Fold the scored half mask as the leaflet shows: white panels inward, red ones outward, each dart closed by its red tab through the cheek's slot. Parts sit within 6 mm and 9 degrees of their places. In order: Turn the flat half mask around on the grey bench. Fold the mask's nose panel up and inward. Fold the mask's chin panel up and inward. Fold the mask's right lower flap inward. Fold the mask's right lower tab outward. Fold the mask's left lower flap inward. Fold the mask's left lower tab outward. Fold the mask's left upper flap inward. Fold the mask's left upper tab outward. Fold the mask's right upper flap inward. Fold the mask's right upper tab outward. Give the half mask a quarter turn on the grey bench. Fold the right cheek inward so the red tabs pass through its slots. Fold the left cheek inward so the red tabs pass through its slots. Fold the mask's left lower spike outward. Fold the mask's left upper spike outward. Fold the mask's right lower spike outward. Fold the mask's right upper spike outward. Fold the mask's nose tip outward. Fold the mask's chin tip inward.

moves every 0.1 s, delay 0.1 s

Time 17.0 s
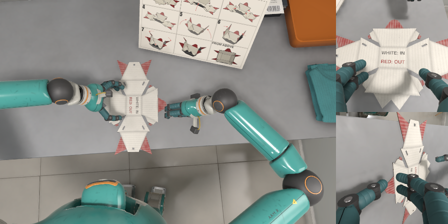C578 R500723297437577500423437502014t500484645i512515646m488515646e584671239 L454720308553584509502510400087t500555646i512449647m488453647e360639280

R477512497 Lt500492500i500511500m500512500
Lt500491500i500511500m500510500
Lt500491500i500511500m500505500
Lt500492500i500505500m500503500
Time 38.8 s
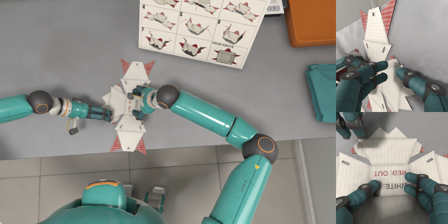C578 R467732309447584513509491599043t500469645i512530646m488528646e561675261 L441729296566575496426567505014t500516645i512485647m488485646e342656266

Rm500511503 L502489501
L503489501
L504490500
Rm500512503 L506490500
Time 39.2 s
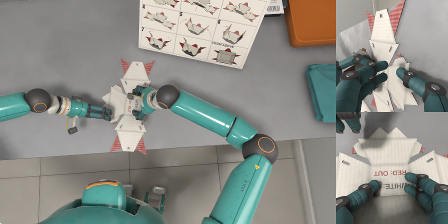C578 R467732309447584513509491599043t500469645i512530646m488529646e561675261 L442724296566575496426567505014t500516645i512485647m488485646e342653267

L503492501
Rt500496501 L496496501
L491500502
Rm500513502 L490501502e495497495
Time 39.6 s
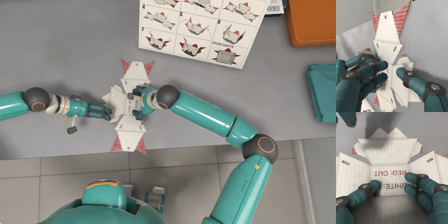C578 R467732309447584513509491599043t500470645i512530646m488529646e561675261 L442722296566575496426566505014t500516645i512485647m488485646e342652266

R500510499498499500500 L492501502e496496497
hold
Rt500495501m500513503
hold
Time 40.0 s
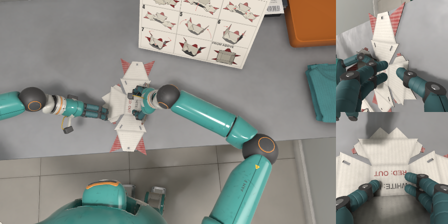C578 R467732309447584512509491599043t500470645i512530646m488529646e562676262 L440722296566575496426567505014t500516645i512485647m488485646e340651265

Rm500513503
hold
hold
L500502501
Rt500494501m500514503
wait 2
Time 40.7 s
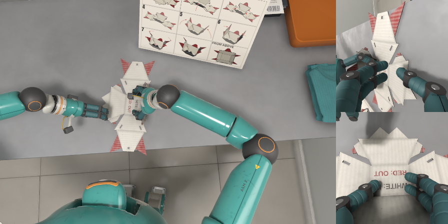C578 R467732309447584512509491599044t500469645i512530646m488530646e562676262 L440722296566575496426567505014t500516645i512485647m488485646e340651265

L497512501499499500500
L495523502
L497523501
L501516501
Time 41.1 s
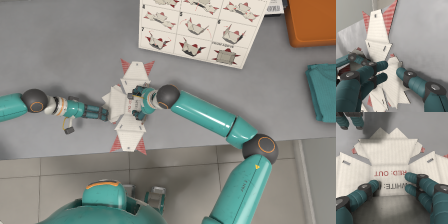C578 R467732309447584512509491599044t500469646i512530646m488530647e562676262 L438728296566575495425567504014t500516645i512485647m488485646e340654265

L503508501
L505503501
L506501501
L506501501
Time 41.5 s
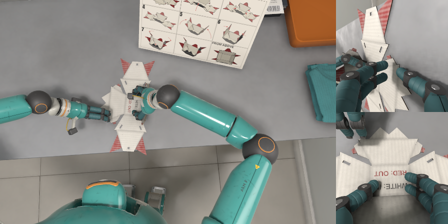C578 R467732309447584512509491599044t500469646i512530646m488530647e562676262 L440731296566575495426567504014t500516645i512485647m488485646e341657266

L503500501
hold
Rt500496501 L500497501
L500494501
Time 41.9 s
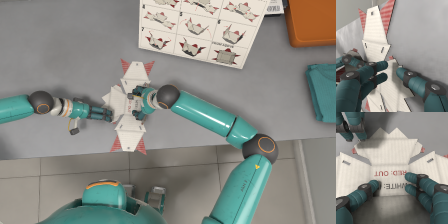C578 R467732309447584512509491599044t500469646i512530646m488530647e562676262 L441731296566575496425567504014t500516645i512485647m488485646e342657267

L501491501
L502490501
L502490501
L503489501
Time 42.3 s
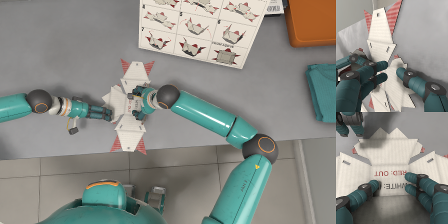C578 R467732309447584512509491599044t500469646i512530646m488530647e562676262 L442727296566575496425567504014t500516645i512485647m488485646e342655267

L505489501e503491502
L505491500
L500495501
L494500501
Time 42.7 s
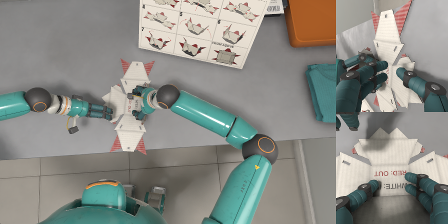C578 R467732309447584512509491599045t500468646i512530646m488531647e561675261 L443722296566575496425567504014t500516645i512485647m488485646e342652267

L490500502
Rt500497500 L490500502
Rm500512501 L494501501
hold
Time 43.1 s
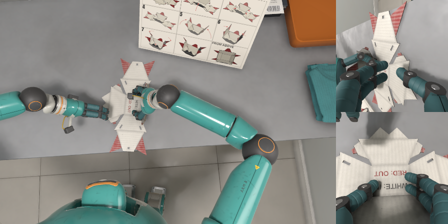C578 R467732309447584512509491599045t500468646i512530646m488531647e561675261 L440722296566575496426567504014t500516645i512485647m488485646e340652265

hold
Rt500497501m500511502
R501509500t500501500i500498500m500502501 L499502501
Rt500505499i500496499m500497500 L497512502
Rt500506499i500495499m500495499 L495522502
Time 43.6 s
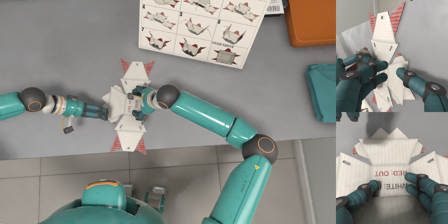C578 R467732309447584512508491599044t500469645i512529646m488531646e561675261 L439723296566575496426567504014t500516645i512485647m488485646e340652265

L498522501
Ri500499500m500496500 L501516501
Rt500501500i500501500m500497501 L504508500
Rt500499501i500502501m500498501 L506503500
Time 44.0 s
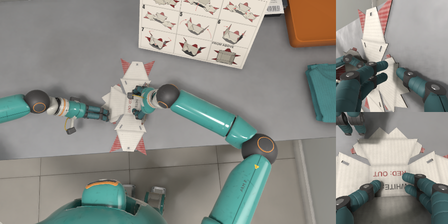C578 R467732309447584512508491599038t500473644i512525646m488530645e561675261 L439731296567575495426567504014t500516645i512485647m488485646e341657265

Ri500503501 L507501500
Rt500498501m500499501 L506501501
Ri500502500 Le503497504
L501500500
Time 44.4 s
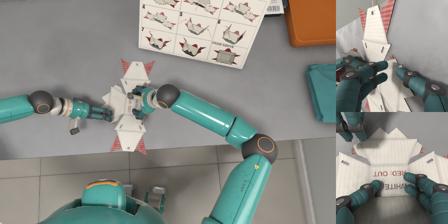C578 R467732309447584512508491599039t500473645i512528646m488530645e561675261 L441731296566575495426567504014t500516645i512485647m488485646e342657266

Rt500497501 L500497500
Rm500500501 L500493501
L501491501
L502490500
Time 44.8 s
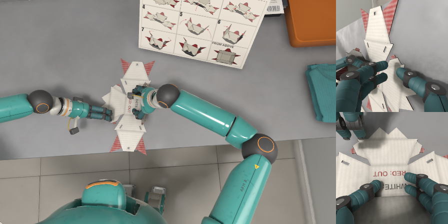C578 R467732309447584512508491599039t500473645i512529646m488529645e561676261 L441729296566575496426567504014t500516645i512485647m488485646e342656267

L503490500
Ri500501500 L504490500
L505490500
L504490500
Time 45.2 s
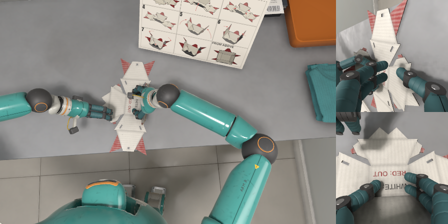C578 R467732309446584512508491599040t500473645i512529646m488530645e561676261 L443724296566575496425567504014t500516645i512485647m488485646e343653267

L500494501
L494498502
L490500501
L491501501
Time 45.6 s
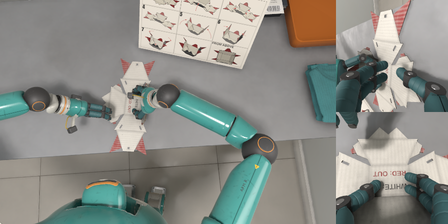C578 R467732309446584512508491599040t500473645i512530646m488530645e561676261 L442722296566575496426567504014t500516645i512485647m488485646e342652267

L495501501
hold
hold
R501510497 L496512500
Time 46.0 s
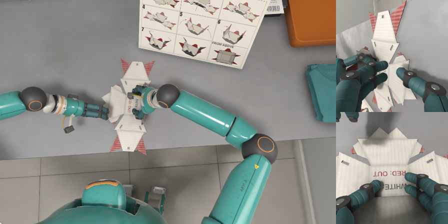C578 R467732309446584512508491599040t500473645i512530646m488529645e561676261 L440722296566575496426567504014t500516645i512485647m488485646e340652265

L493523500
R501511498 L496522500
L501515500e503505503
L503508500
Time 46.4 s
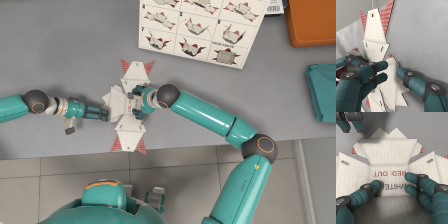C578 R467732309446584512508491599040t500473645i512530646m488530645e561676261 L438730296567575495426567504014t500516645i512485647m488485646e340656265

L504503501
L505501501
L505500501
L504500501
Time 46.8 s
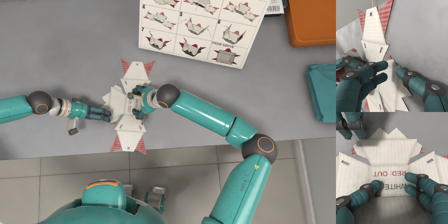C578 R467732309446584512508491599040t500473645i512530646m488530645e561676261 L440731296566575495426567504014t500516645i512485647m488485646e342657266

L504500501
hold
L501500501
L500496501
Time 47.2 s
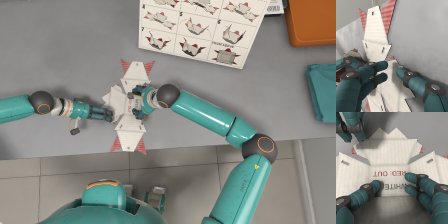C578 R467732309446584512508491599040t500473645i512530646m488530645e561676262 L441731296566575496425567504014t500516645i512485647m488485646e343657267

L501491500
L502488500
L503486501
L505486501
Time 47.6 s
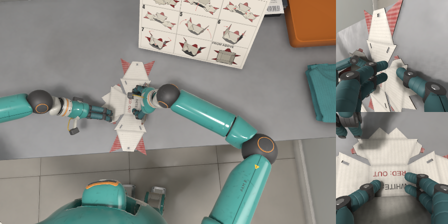C578 R467732309446584512508491599040t500473645i512530646m488530645e561676262 L442727296566575496426567504014t500516645i512485647m488485646e342655267

L506487500
L501492501500500500500
L494498502
L490501501
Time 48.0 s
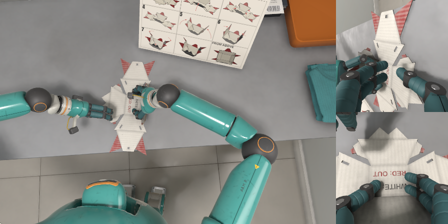C578 R467732309446584512508491599040t500473645i512530646m488529645e561676262 L443722296566575496425566504014t500516645i512485647m488485646e342652267

L491501501
L494500501
hold
hold
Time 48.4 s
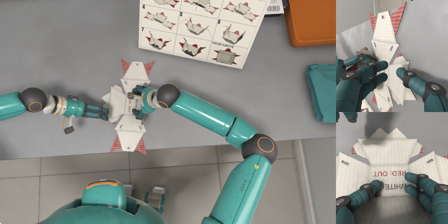C578 R467732309446584512508491599040t500473645i512530646m488530645e561676262 L440722296566575496425567504014t500516645i512485647m488485646e340652265

hold
L497512502
L494523502e501509500
L497522501
L501515501
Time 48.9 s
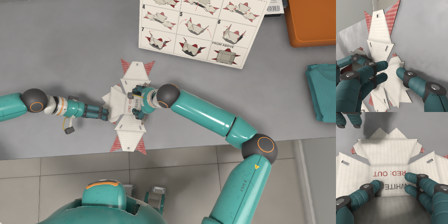C578 R467732309446584512508491599040t500473645i512530646m488529645e561676261 L438728296566575496425567504014t500516645i512485647m488485646e341655265

L503509501
L504503501
L505501501
L505500500
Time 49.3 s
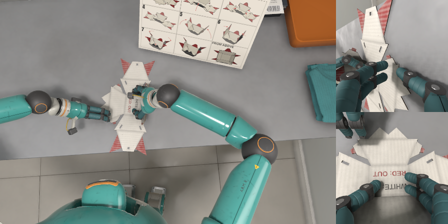C578 R467732309446584512508491599040t500472645i512530646m488529645e561676261 L440731296566575496425567504014t500516645i512485647m488485646e342657266

L505500500
L504500501
L503501501
L501500501
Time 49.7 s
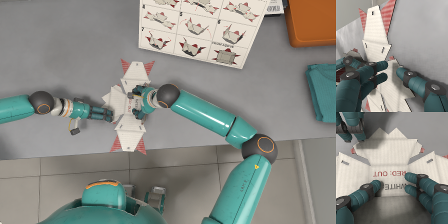C578 R467732309446584512508491599040t500472645i512530646m488529645e561676261 L442731296566575496425567504014t500516645i512485647m488485646e343657267

L500496501
L500492501
L502488500
L504486500
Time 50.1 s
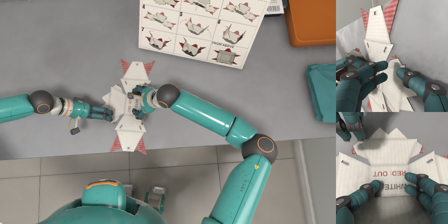C578 R467732309446584512508491599040t500472645i512530646m488529645e561676261 L442729296566575496425567504014t500516645i512485647m488485646e343656267

L505486501
L505488501
L500493500
L494497501
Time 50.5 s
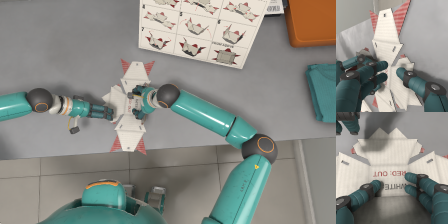C578 R467732309446584512508491599040t500472645i512530646m488529645e561676261 L444723296566575496425566504014t500516645i512485647m488485646e343653268

L491500501
L491501502
L494501501
hold
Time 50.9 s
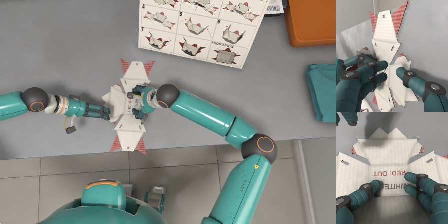C578 R467732309446584512508491599040t500472645i512530646m488529645e561676261 L441722296566575496426567504014t500516645i512485647m488485646e341652265

hold
hold
L499514503e503504503
L498526505500501500500
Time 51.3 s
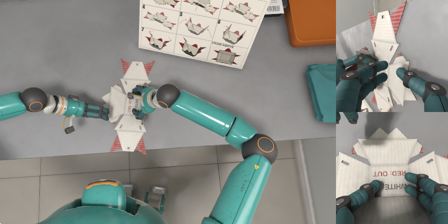C578 R467732309446584512508491599040t500473645i512530646m488529645e561676261 L440723296566575496426567504014t500516645i512485647m488485646e340652265

L499525504
L501517502
L503509501
L505503500
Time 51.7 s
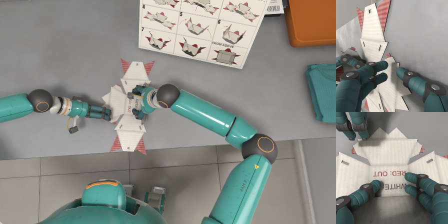C578 R467732309446584512508491599040t500472645i512530646m488529645e561676261 L440732297566575495426567505013t500515645i512485647m488485646e342657267

L506501500
L505501500t500502501
L504501501
Lt500502501
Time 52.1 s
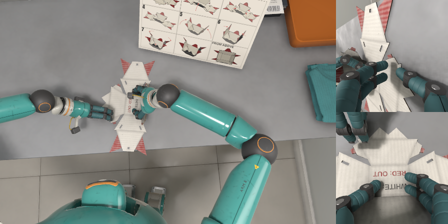C578 R467732309446584512508491599040t500473645i512530646m488529645e561676261 L441732297566575495425566505013t500515645i512485647m488485646e343658267

L504499501
L504495501
L504492501
L504489500
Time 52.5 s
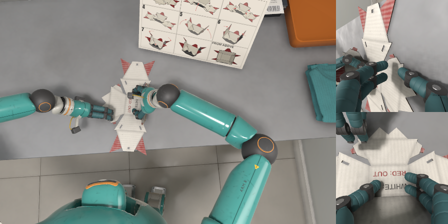C578 R467732309446584512508491599040t500473645i512530646m488530645e561676261 L442731297566575495425566505017t500519646i512485647m488485646e344657268

L504488500t500496499
L506488501t500495499
L507488501
L508489500t500494499
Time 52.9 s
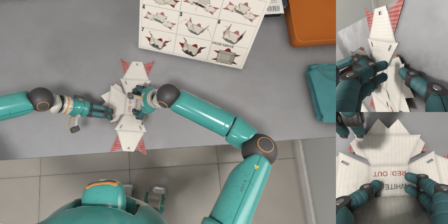C578 R467732309446584512508491599040t500473645i512530646m488530645e561676261 L443726297566575495425566505018t500520647i512485647m488485646e343655268

L503494501t500493498
L497498501t500493498
L493500502t500494498e495497496
L491500502t500499500
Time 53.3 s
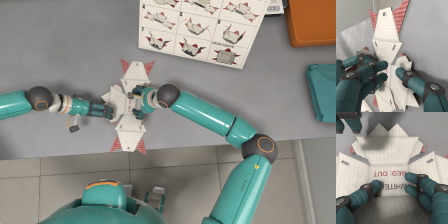C578 R467732309446584512508491599040t500473645i512530646m488529645e561676261 L443724297566575495425566505012t500514645i512485647m488485646e343653268

L494500501t500502501
Lt500503501
hold
hold
L498509502t500501500
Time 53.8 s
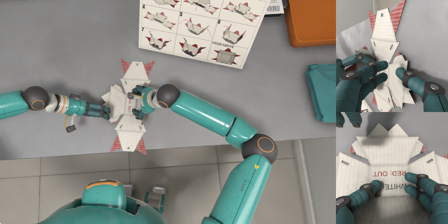C578 R467732309446584512508491599040t500473645i512530646m488529645e561676261 L441723297566575495426567505013t500515646i512485647m488485646e342652266

L497518502500499500500
L496521501
L498519501
L504512500
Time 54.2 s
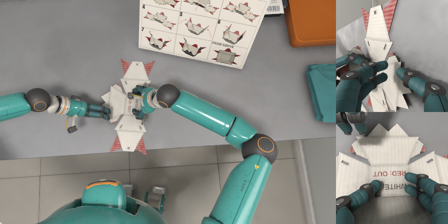C578 R467732309446584512508491599040t500473645i512530646m488529645e561676261 L440729297566575496426567504014t500516646i512485647m488485646e342656266

L510503500
L512496500
L513492500
L514488500
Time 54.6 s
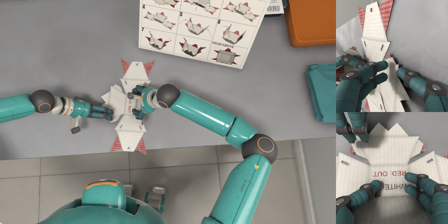C578 R467732309447584512508491599040t500473645i512530646m488530645e561676262 L442731297566575496425566504016t500519646i512485647m488485646e343657268

L510486500e504489505
L510484500500500497500t500498499
L511485500500500493500
L512488500499500490500t500497499
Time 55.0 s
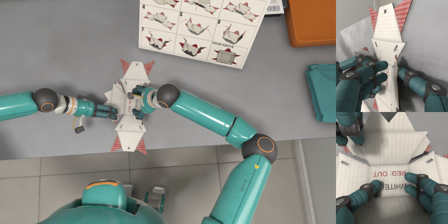C578 R467732309446584512508491599040t500472645i512530646m488529645e561676262 L448725297568574496426568504015t500517646i512485647m488485646e346654270

L513491500499500488500
L515494500499500487500
L517496500499500487500
L518499500499500487500
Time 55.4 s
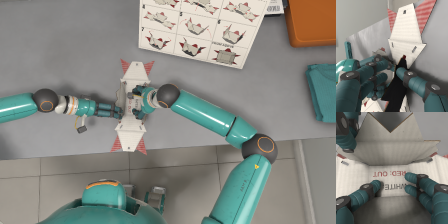C578 R467732309446584512508491599040t500472645i512530646m488529645e561676262 L454721296579561495439579504014t500516645i512485647m488485646e344661268

L517502500499500488500
L513504500500500493500t500499500
L510504500500500497500
L506502500
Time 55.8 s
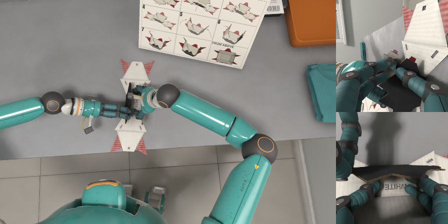C578 R467732309446584512508491599040t500472645i512530646m488529645e561676262 L461721296588548495452588503013t500515645i512485647m488485646e347673267

hold
Lt500501500
hold
Lt500501501
Lt500502501
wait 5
Lt500502500
hold
hold
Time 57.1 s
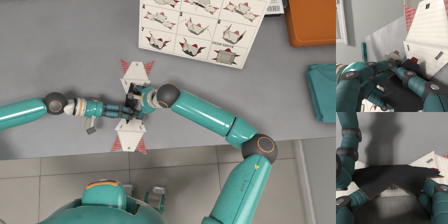C578 R467732309446584512508491599040t500472645i512530646m488529645e561676262 L462721296588547495453588503014t500516645i512485647m488485646e347673267

hold
L499500501500500501500
L491498501500500504500e496483502
L482495502501500508500e492472502
L478495502501500511500t500500501
